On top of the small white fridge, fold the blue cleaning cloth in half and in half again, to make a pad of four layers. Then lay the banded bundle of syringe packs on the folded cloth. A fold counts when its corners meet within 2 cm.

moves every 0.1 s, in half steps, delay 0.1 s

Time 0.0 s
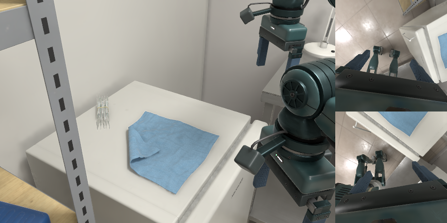C533 R565589419501600500475500597110e620548468 L544602329500600500475500597110e581566266

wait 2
R497500503498502500500
R490500509494506501500
R485500516490512502500
R481502521486516503500
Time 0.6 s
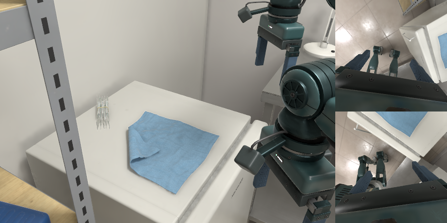C533 R563589421500600496479504598110e620551470 L544602329500600500475500597110e581566266

R476506527484518504500
R468508531482520502500
R464514536480524501500e492546525
R460520539478526501500e490556527
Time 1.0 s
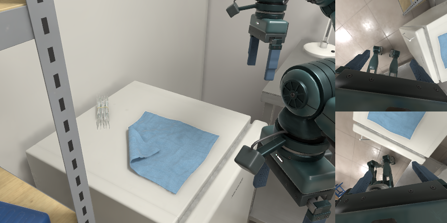C533 R556591428496598482495518598110e620560475 L544602329500600500475500597110e581566266

R454526540477528500500e484562527
R450534537477528498500e477564524
R445544534478528493500e470564520
R441554529479528491500e463566516
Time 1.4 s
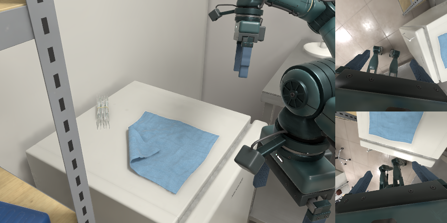C533 R545598436493594465516535592110e615574481 L544602329500600500475500597110e581566266

R439562521481526488500e457566511
R437566512483524488500e450562504
R435570504488522484500e442554498
R435572494494520483500e436548493
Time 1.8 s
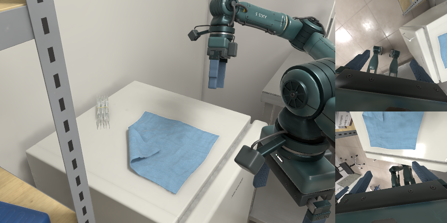C533 R532613439495589455537544582110e603588482 L544602329500600500475500597110e581566266

R434572484498516484500
R436570477502514485500e429536479
R437566472506514484500e430522474 Le500496500
R439560472513512486500e431510470 Le500498502
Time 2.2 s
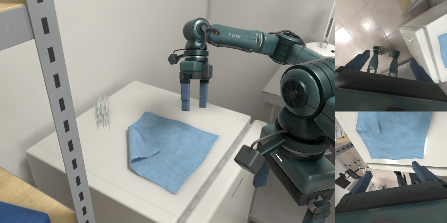C533 R518628435501589455551538577110e588595477 L544602329500600500475500597110e581565266

R439550472518512489500e428502467
R444540475520510491500e437492464 Le500502500
R450532482523510494500e443484463 Le500502500
R451522487524510498500e450482463
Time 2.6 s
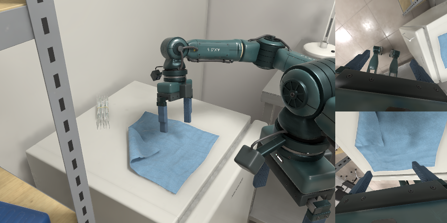C533 R505637429505595469559522577110e574594469 L544602329500600500475500597110e582566266

R457514494525508500500e458478465
R461506500525508500500e465474468
R464498503523508502500e467474469
R468494504521508503500e472476472
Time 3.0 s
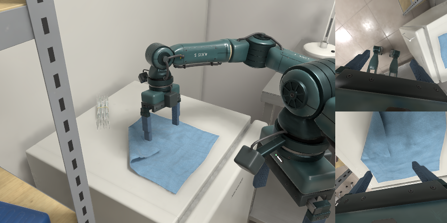C533 R496639429504599487564507576110e565589462 L544602329500600500475500597110e582565266

R473492507517506504500e482478478
R479492505514504505500e485484483
R485492506511504503500e491488488
R491494504507502502500e496488493
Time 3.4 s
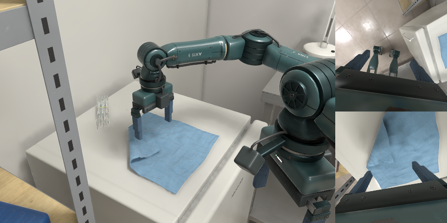C533 R491637430501600499567500574110e561585457 L544602329500600500475500597110e582565266

Re500494498
hold
R500500500
hold
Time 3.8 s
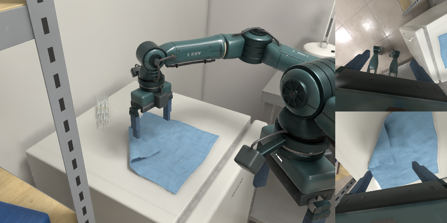C533 R491637430500600500567500574110e561584457 L544602329500600500475500597110e581565266

R500500500500500500460
R500510500500500500460
R502524500502498500460
R502538501502496500460
R502544501500494500460
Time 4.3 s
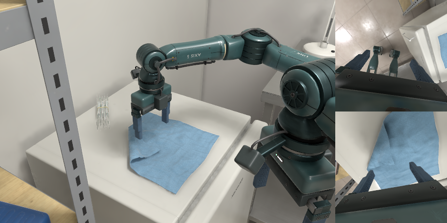C533 R491640430500600500566499575088e561586457 L544602329500600500475500597110e581565266

R504544501500494500460
R504544499500496500460
R502542500500496500467
R500542502500496500500
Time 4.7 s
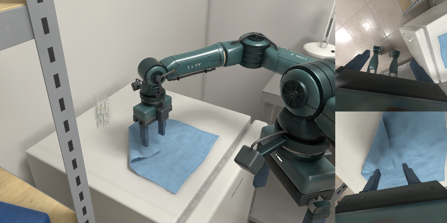C533 R492650430501600500564499577052e561589458 L544602329500600500475500597110e581565266

R500536502
R500530502
R502526500
R500522500
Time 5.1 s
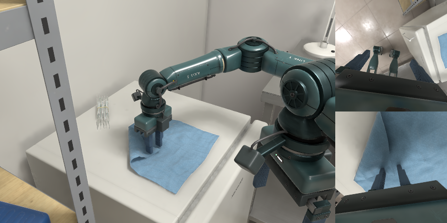C533 R492658431500600500562500578032e561591458 L544602329500600500475500597110e581565266

R500522500
R500522500501498498500
hold
R502522501
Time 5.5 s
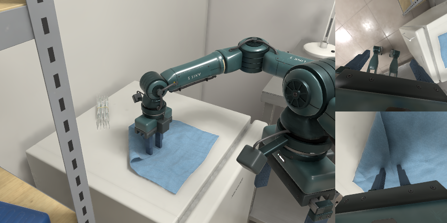C533 R492658430499600500562501578032e561591458 L545602329499600500475500597110e581565266

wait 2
R502516501
R502510501501500498489
R500506498
R497506495501500498490
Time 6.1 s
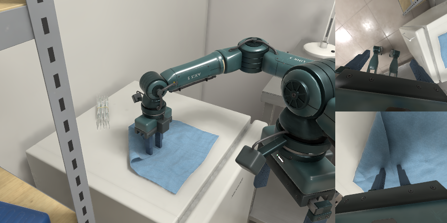C533 R492658430499600499562501578024e561591458 L544602329500600500475500597110e581566266

R494506493501500498490
R494506491502500500491
R494506491502500500494
R493506489502500500495
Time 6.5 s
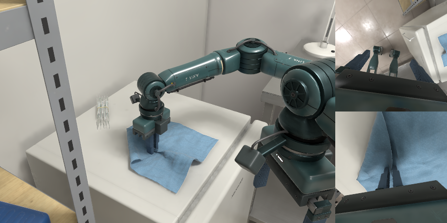C533 R490657429500600500562500578006e559591456 L544602329500600500475500597110e582565266

R496506493
R497506497
hold
hold
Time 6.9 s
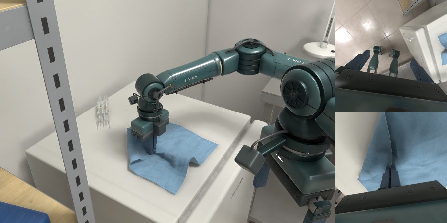C533 R489657428500600501562499578003e558591455 L544602329500600500475500597110e581565266

R500496500
R500482500
R500470498
R501466498
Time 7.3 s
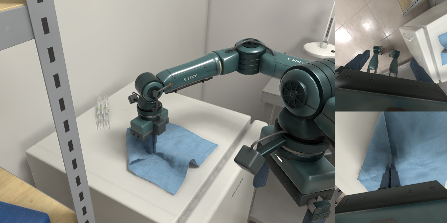C533 R489655428500600501562499578003e559590455 L544602329500600500475500597110e581565266

R500474500
hold
R500498500
hold
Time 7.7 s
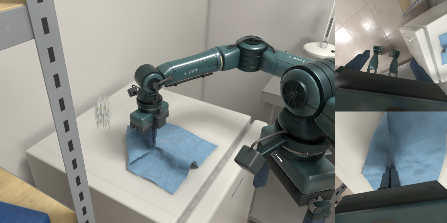C533 R490651428500600501562499578003e559589455 L544602329500600500475500597110e581565266

hold
hold
R502494493498506500500
R508488484499512502500
R512482474499520504500
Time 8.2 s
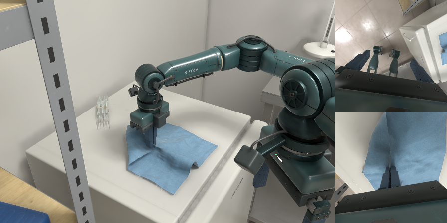C533 R490649426499600500566500576003e559589456 L544602329500600500475500597110e581565266

R515478467499526504500
R515476467499530504500e507482504
R514476472498532507500
R512476474498534507500
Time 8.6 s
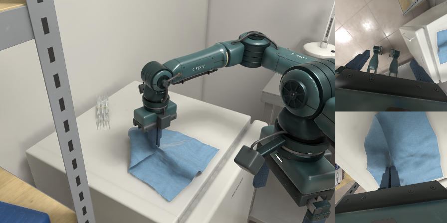C533 R493644419495600500580504559003e561586457 L544602329500600500475500597110e582566266

R513478476498534507500
R511482477500534506500
R509486477500534506500
R509488477498534507500
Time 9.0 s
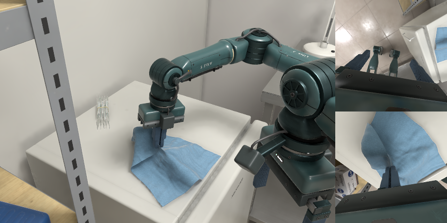C533 R496640414490599501593509536003e562584458 L544602329500600500475500597110e582566266

R511490479498534507500
R511492479498534507500
R509496479498532507500
R509498479500532506500
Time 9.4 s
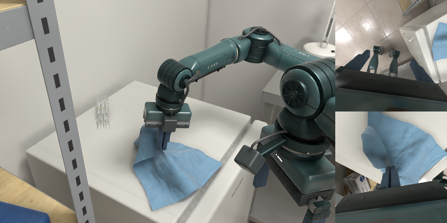C533 R498639409485599503598515512003e562584458 L544602329500600500475500597110e582566266

R511500479500534506500
R511504477498534507500
R511506477498534507500
R511508477498534507500
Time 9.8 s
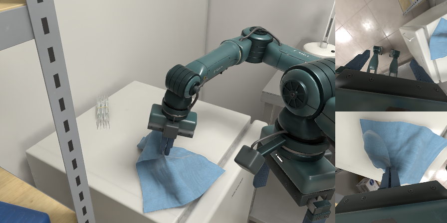C533 R500639404481598507597520486003e561583457 L544602329500600500475500597110e582566266

R509512479500534506500e491492488
R511516477499532504500
R512518474498532507500
R515530467498530507500
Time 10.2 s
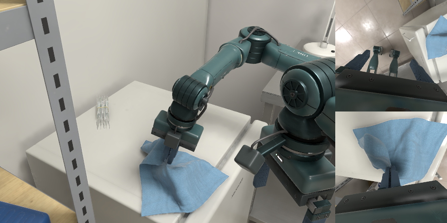C533 R503642399479597511589524462003e559583454 L544602329500600500475500597110e582565266

R517538463499526504500
R515536467499516502500
R511528477
R505514488
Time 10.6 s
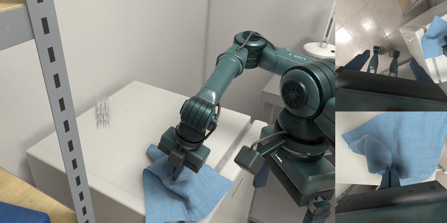C533 R506650392478597513583526451003e555585450 L544602329500600500475500597110e582565266

hold
R500500500
hold
hold
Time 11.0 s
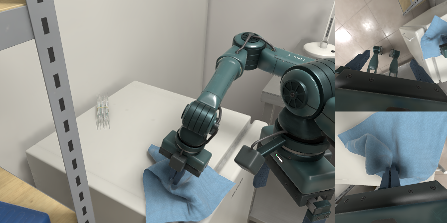C533 R506650392478597513583526451003e555585450 L544602329500600500475500597110e582565266

hold
hold
hold
R497500505502494500500
R493498512501488498500
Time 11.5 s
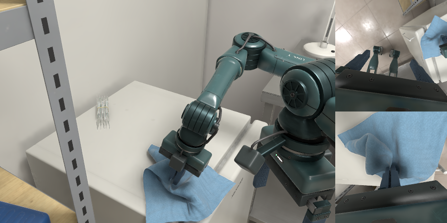C533 R506650392478597513584526452003e555585450 L544602329500600500475500597110e582565266

R490496517501482496500
R487496522501476496500
R484496527500470494500
R483496529500468494500
